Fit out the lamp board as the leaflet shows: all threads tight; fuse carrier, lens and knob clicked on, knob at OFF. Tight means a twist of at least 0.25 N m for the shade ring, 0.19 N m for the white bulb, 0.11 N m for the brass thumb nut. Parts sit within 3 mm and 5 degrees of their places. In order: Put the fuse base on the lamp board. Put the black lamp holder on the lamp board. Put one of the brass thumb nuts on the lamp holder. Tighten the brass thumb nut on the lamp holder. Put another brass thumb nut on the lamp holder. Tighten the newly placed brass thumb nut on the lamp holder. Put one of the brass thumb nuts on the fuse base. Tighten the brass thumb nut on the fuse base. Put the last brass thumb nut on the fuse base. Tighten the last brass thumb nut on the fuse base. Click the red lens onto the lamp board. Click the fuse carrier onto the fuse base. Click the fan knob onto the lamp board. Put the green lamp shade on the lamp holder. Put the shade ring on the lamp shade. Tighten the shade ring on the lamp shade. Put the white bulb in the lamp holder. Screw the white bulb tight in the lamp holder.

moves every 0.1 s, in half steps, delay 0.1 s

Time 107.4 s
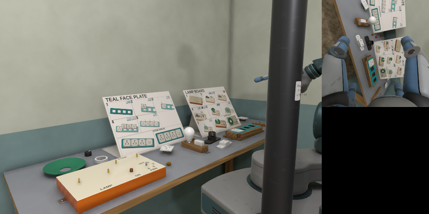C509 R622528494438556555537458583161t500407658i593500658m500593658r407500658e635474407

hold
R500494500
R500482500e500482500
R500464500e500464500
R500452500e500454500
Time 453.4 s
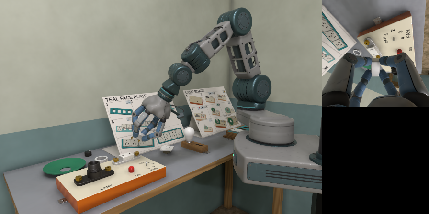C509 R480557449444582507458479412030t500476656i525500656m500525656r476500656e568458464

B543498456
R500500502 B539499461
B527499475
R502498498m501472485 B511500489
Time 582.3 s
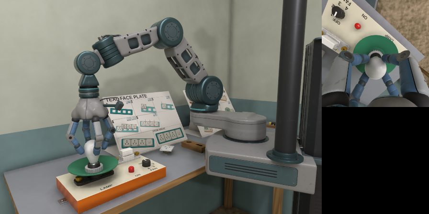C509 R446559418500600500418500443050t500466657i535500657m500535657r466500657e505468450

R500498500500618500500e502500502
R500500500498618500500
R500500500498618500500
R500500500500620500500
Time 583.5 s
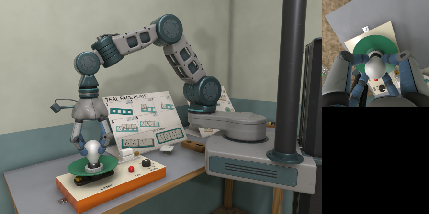C509 R445559418500600500554500584050t500466657i535500657m500535657r466500657e505466448

R500498500500524500500
hold
hold
Rt500505498i492500497m500492497r509500497
Rt500502499i497500499m500497499r503500499
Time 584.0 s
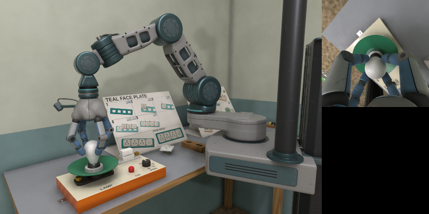C509 R445559418500600500569500572051t500466657i535500657m500536657r465500657e505466448

Rt500499500i501500500m500501500r499500500
Rt500497500i503500500m500503500r497500500
Rt500495500i505500500m500504500r495500500
hold
Rt500497500
Rt500498500r498500500
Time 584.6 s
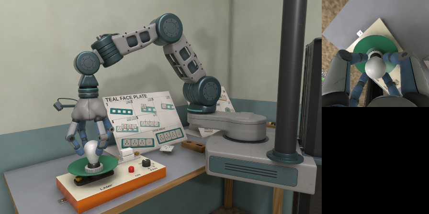C509 R445559418500600500569500572058t500462657i539500657m500539657r462500657e505466448

R502500502500496500500
R502500502500468500500i501500500
R500500502500436500500m500501500
R500500500500410500500
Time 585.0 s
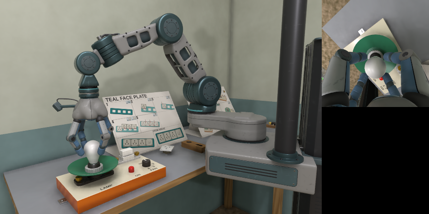C509 R445559418500600500557500582062t500459657i541500657m500540657r459500657e505465448

R500500500500396500500
R500500500500390500500
R500500500500390500500
R500500500500390500500
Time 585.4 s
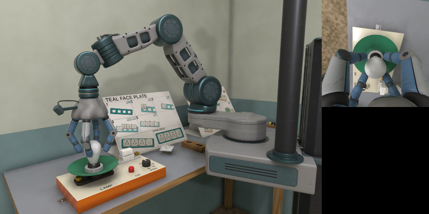C509 R445559418500600500484500599063t500459657i541500657m500541657r459500657e505466448

R500500500500388500500e501510506
R500500500500388500500
R500498502500388500500
R500498500500388500500
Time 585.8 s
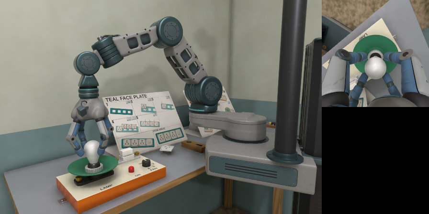C509 R445559418500600500416500555063t500459657i541500657m500541657r459500657e505468449

R500500500500390500500
R500500500500390500500
R500500500500396500500
R500500500500434500500
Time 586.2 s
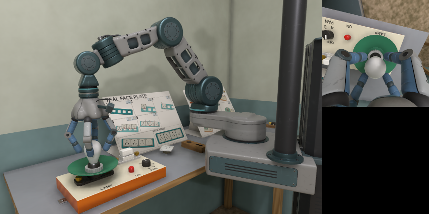C509 R445559418500600500403500476063t500459657i541500657m500541657r459500657e505468450

R500500500500476500500
hold
hold
Rt500504500i496500500m500496500r505500500
hold
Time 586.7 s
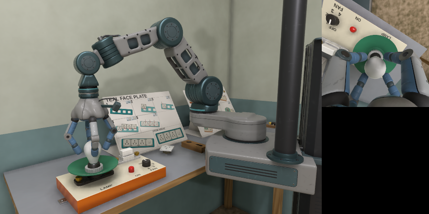C509 R445559418500600500410500457063t500459657i541500657m500541657r459500657e505468450

Ri496500500m500496500r505500500
Rt500503500i496500500m500496500r505500500
Rt500503500i496500500m500496500r504500500
Rt500504501i496500501m500496501r499500500
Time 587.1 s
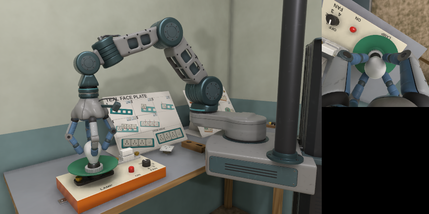C509 R445559418500600500410500457054t500464657i536500657m500536657r464500658e505468450

Rt500501499i497500499m500497499r505500498
Rt500505498i490500497m500490497r512500496
Rt500510496i484500493m500483493r519500493
Rt500511496i483500493m500483493r519500493
R500500500500506500500
R500500500500534500500m500484494
